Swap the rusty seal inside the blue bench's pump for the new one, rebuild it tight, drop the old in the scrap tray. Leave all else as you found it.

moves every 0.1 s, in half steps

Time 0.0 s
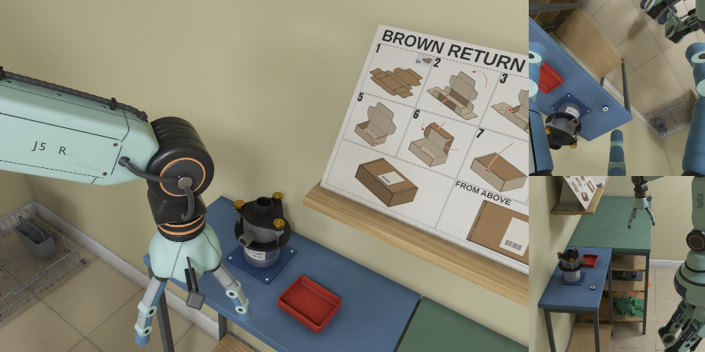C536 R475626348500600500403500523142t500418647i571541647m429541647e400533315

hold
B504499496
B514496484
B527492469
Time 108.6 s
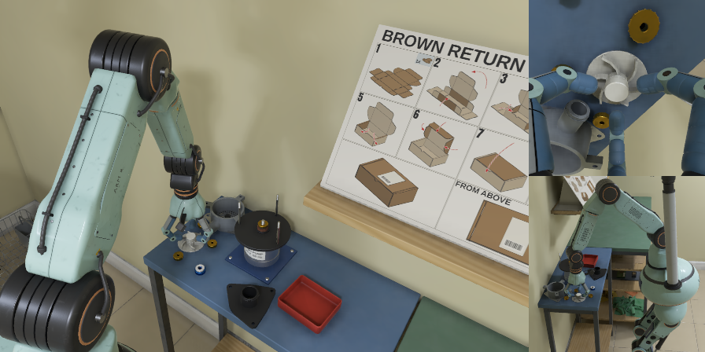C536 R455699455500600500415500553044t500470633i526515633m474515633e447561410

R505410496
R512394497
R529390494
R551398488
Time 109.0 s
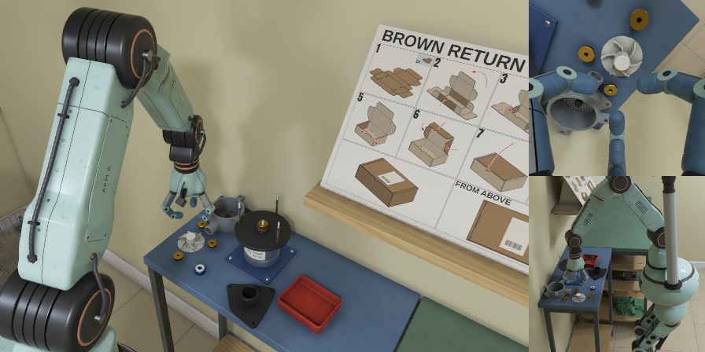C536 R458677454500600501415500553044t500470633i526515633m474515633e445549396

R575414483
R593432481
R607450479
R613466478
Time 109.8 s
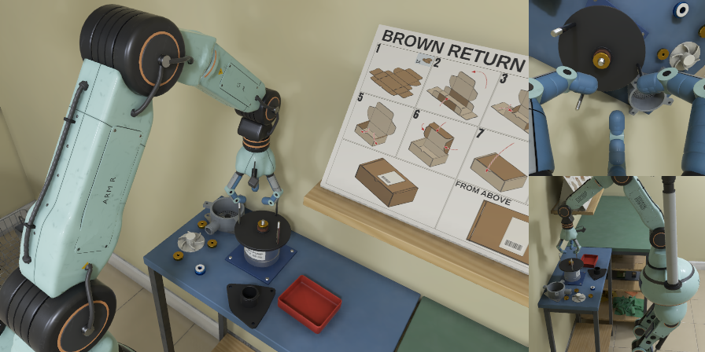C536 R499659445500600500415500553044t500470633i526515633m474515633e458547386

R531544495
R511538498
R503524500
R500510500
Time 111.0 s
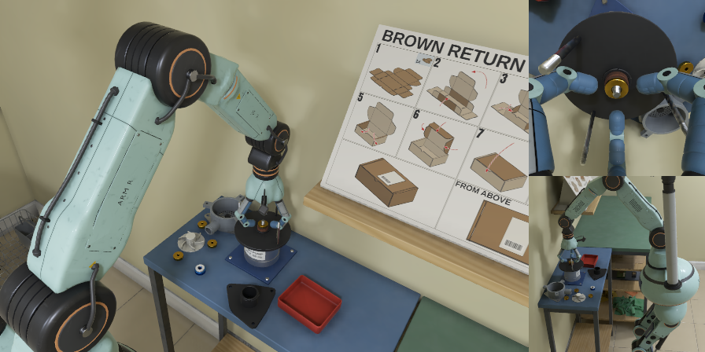C536 R503676444500600500415500553044t500470633i526515633m474515633e464554393

R500512500
hold
hold
Rt500507500i495497500m504497500
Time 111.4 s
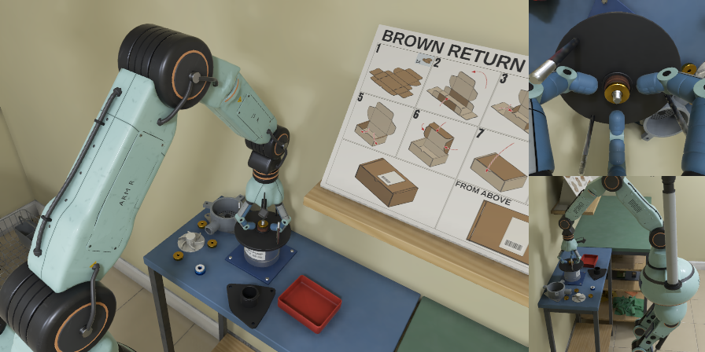C536 R503678444500600500415500553044t500470633i526515633m474515633e465555393

hold
R500502500m504498500
Rt500503500i495497500m505498500
R500500500t500503500i495497500m505498500
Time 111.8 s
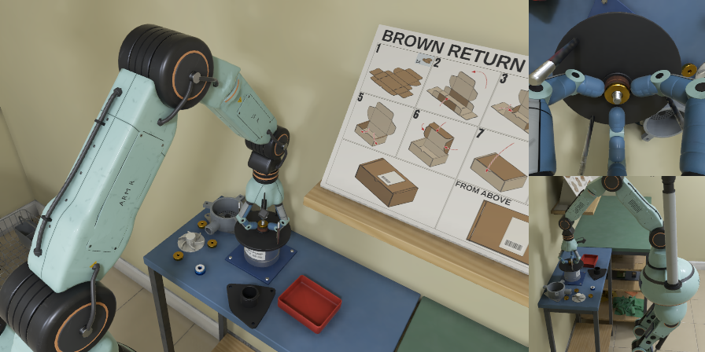C536 R503678444500600500415500553032t500477633i521512633m479512633e465555393

Ri495497500m504497500
Rt500503500i495497500m504497500
Rt500503500i495497500m504497500
Rt500504500i495497500m505498500
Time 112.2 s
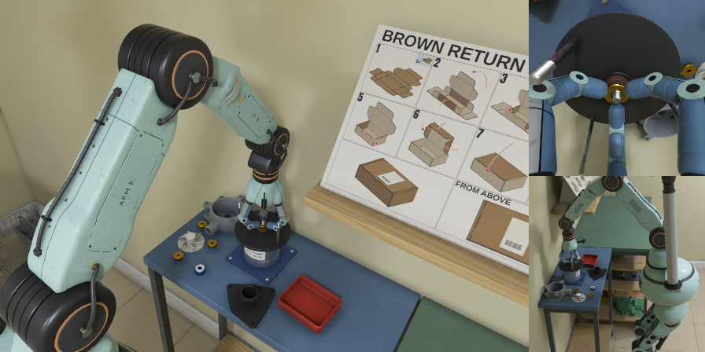C536 R503678444500600500415500553021t500481633i515509634m484509633e465555393

Rt500501500i500500499m500500499
Rt500501498i496498496m503498497
Rt500502497i494497495m505497496
R500500500i495497497m504497498
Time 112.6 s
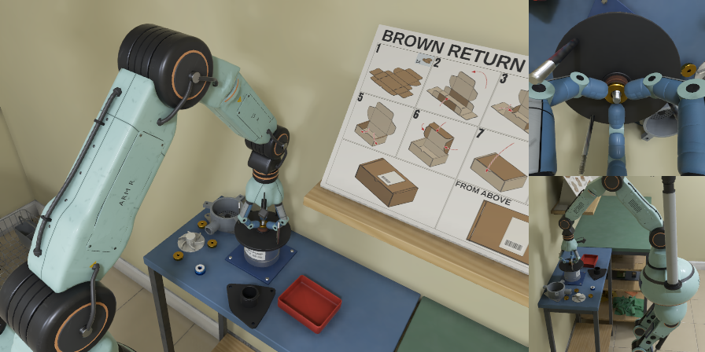C536 R503678444500600500415500553020t500481632i515509633m484509632e465555393

R500488500t500501499i496498498m504498498
R500472500
R500444500
R500424497
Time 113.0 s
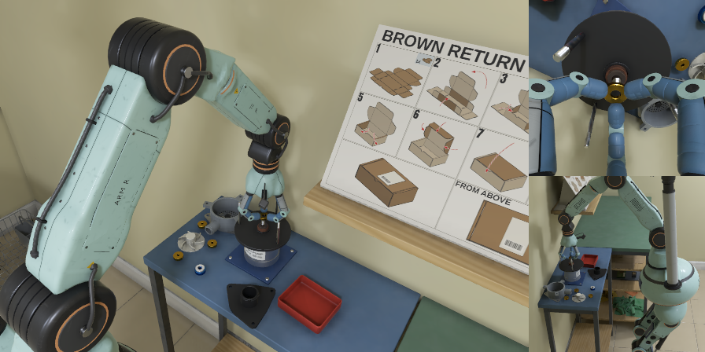C536 R503669444500600500415500553020t500481632i515508633m484508632e463552390

R496424492
R491436486t500502499
R484464478
R478492469
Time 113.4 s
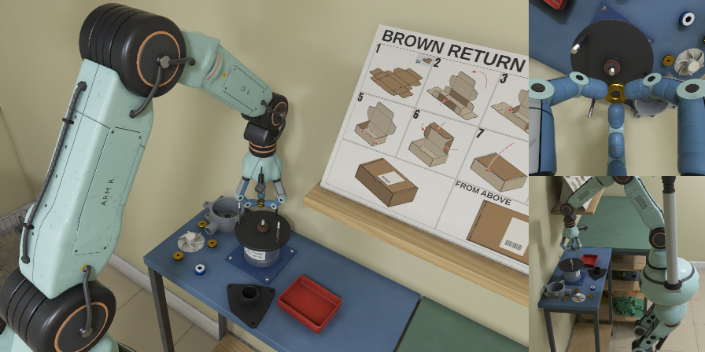C536 R501658440500600501415500553020t500481632i515508633m484508632e457546383

R476514465
R476528468
R482554477
R489576485
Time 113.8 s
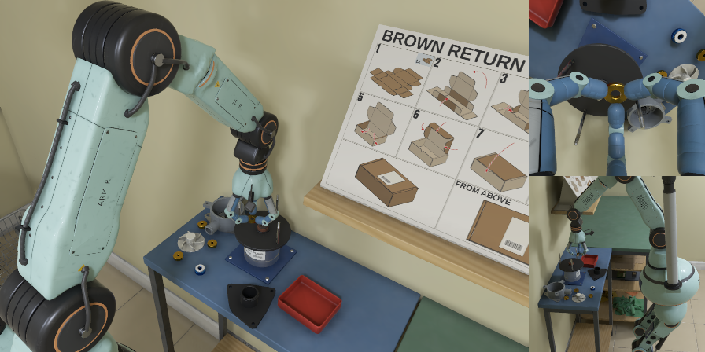C536 R496667434500600500415500553020t500481632i515508633m484508632e456544382

R496580492
R500572497
R500552500i496497498m505498497
R500528500
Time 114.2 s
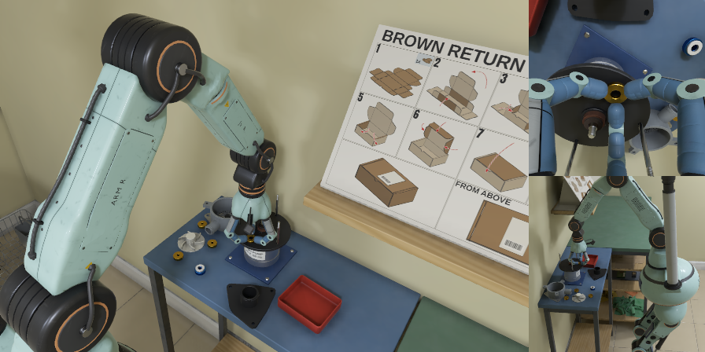C536 R496681433500600500415500553020t500481632i515508633m484508632e461550388

R498512499
Ri497498498m504499498
hold
R500502500i496498498
Ri497498498
Rt500501500i499499500m501500500
Rt500499500i501501500m499501500
R500500500t500496500i503502500m497502500
Rt500494500i505503500m495503500
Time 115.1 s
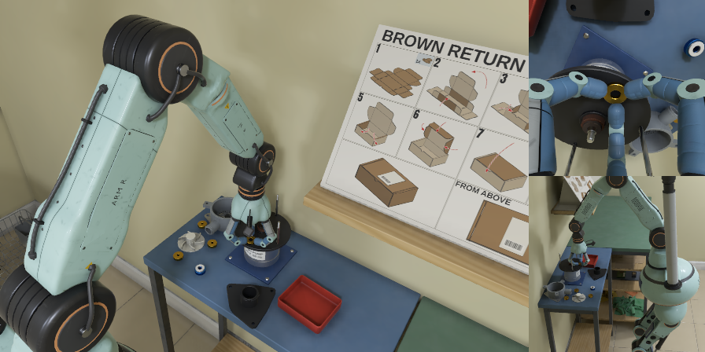C536 R496681433500600500415500553022t500480632i515509632m483509632e462551389

Rt500491500i510506500m491505500
hold
Rm495503500
Rt500499500
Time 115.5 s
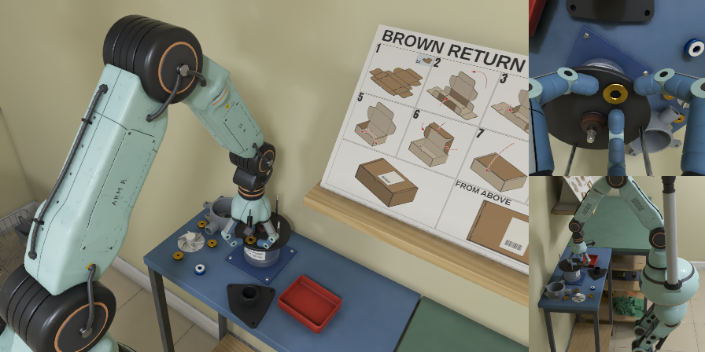C536 R496681433500600500415500553041t500471632i524514633m475514632e462551389

hold
R500498500
R500488500
R500474500
R500450500
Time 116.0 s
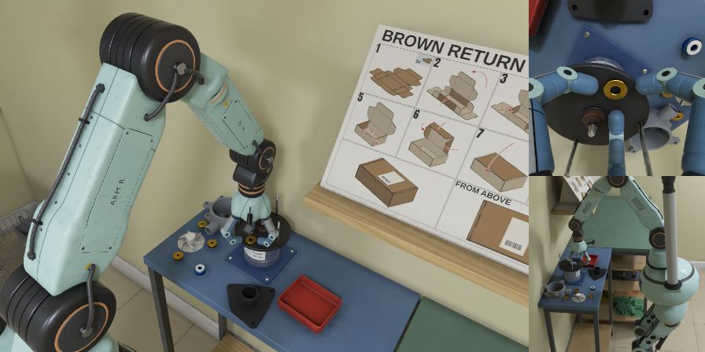C536 R496678433500600500415500553043t500471632i525515633m475514632e461549388

R500428500
R504420508
R511428515
R517450525
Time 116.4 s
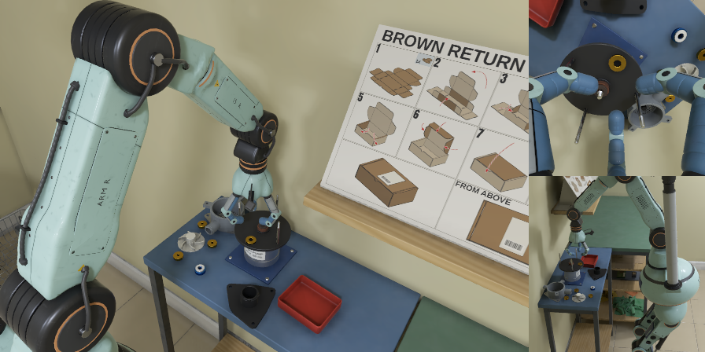C536 R497662435500600501415500553043t500471632i525515633m475514632e456544381

R522476531
R524494535
R524508535
R518530526
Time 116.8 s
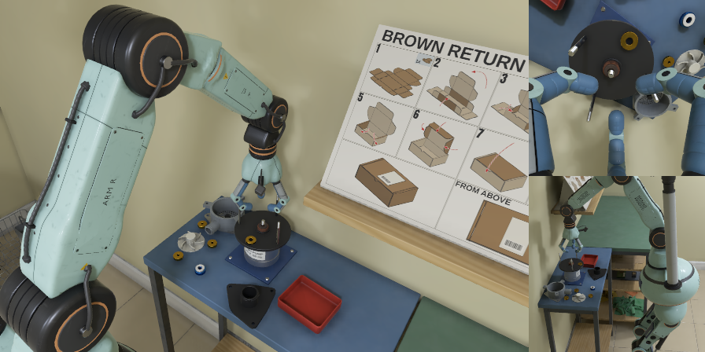C536 R502660442500600500415500553043t500471632i525515633m475514632e459547385

R513548517
R506546509
R500530503
R498514499
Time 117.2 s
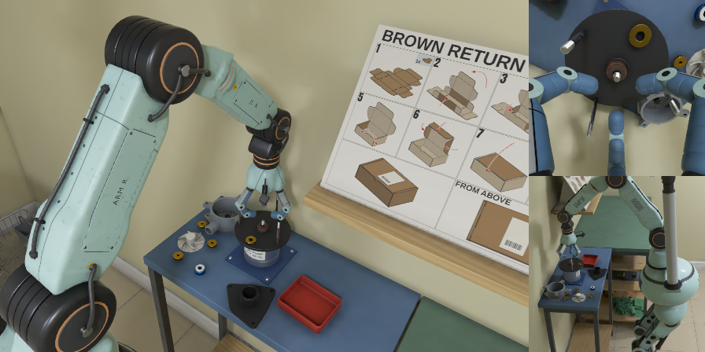C536 R503669445500600500415500553043t500471632i525515633m475514632e462551390

hold
R500500500
hold
R500502500
R500510500
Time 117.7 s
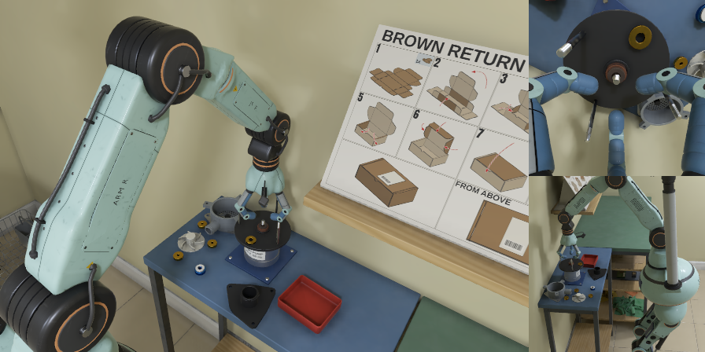C536 R503670444500600500415500553043t500471632i525515633m475514632e462551390

R502522501
R502536501
R502548501498498499500
R500542500
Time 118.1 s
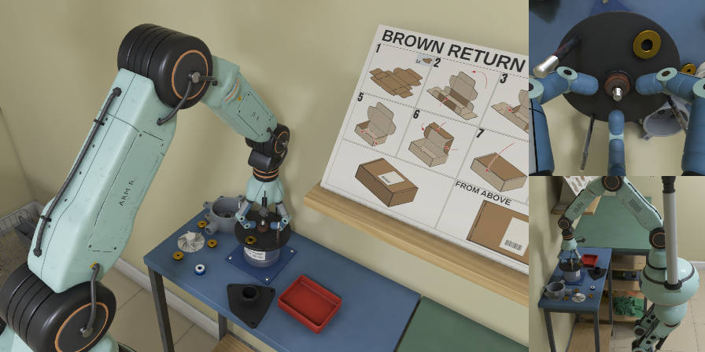C536 R504678444500600499415500553043t500471632i525515633m475514632e465555393

R499528502500500500500
hold
R500504500
hold
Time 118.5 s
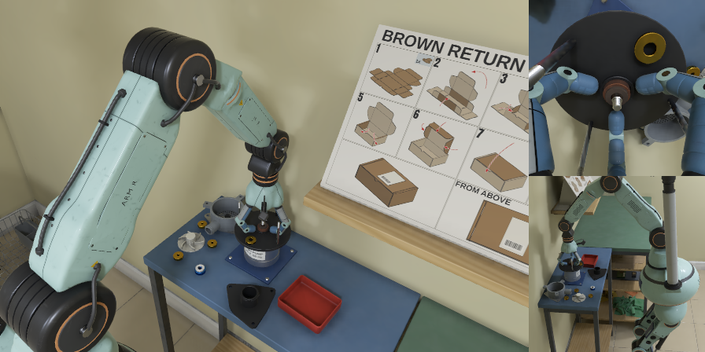C536 R503681445500600500415500553043t500471632i525515633m475514632e466556395

R500500500
Rt500506500i496498500m504498500
hold
Ri496498500m504498500
Rt500503500i496497500m504498500
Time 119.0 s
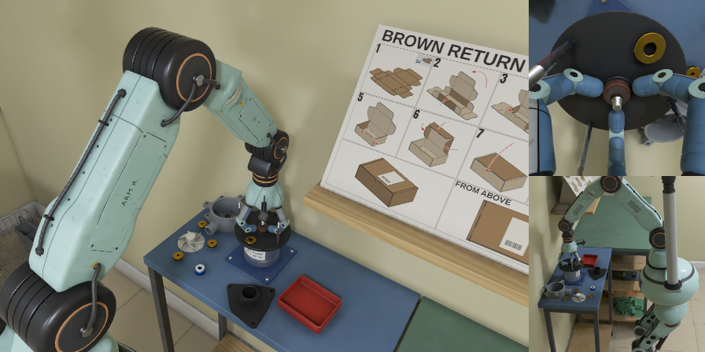C536 R503681445500600500415500553034t500476632i522513633m478512632e466556395

Ri496497500m504498500
Rt500502500i496498500m504498500
Rt500503500i496498500m504498500
Rt500503500i496498500m504498500
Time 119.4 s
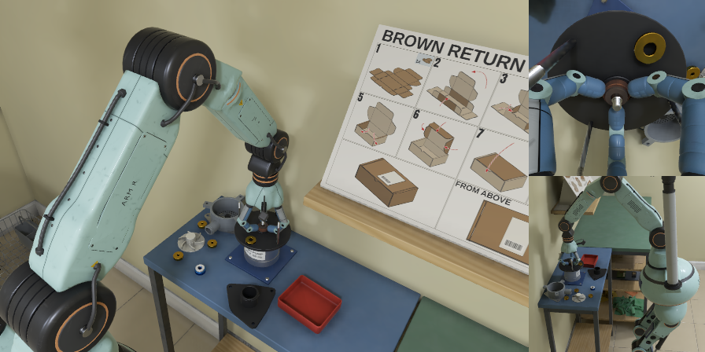C536 R503681445500600500415500553026t500479632i518510633m482510632e466556395

Rt500499500i500500499m504498500
Rt500500499i498499498m501499499
Rt500503498i494497497m505497497
Rt500506497i492495496m506497495
R500498500t500503499i495497498m503498498
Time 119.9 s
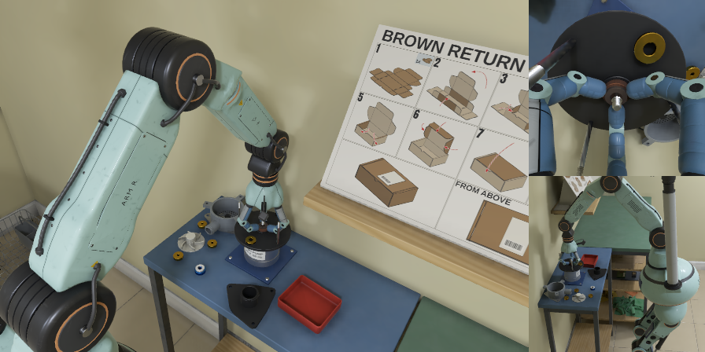C536 R503681445500600500415500553023t500479632i517510632m485509632e466556395

R500486500i496497498
R500470500m503498498
R500444500501502498500t500504498i495497497m504498498
R501426498504506498500i495496496m505498497
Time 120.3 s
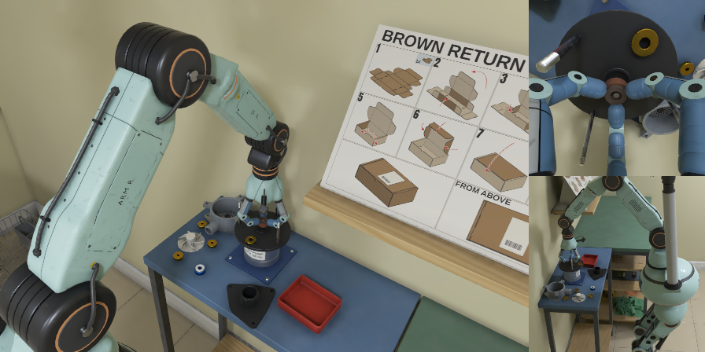C536 R503674445501600500415500553022t500479632i516509632m484508632e463553392

R499434494507512498500t500505497i494496496
R498452489508516496500
R498468479510518497500
R498480472512520497500i495495497m506497497
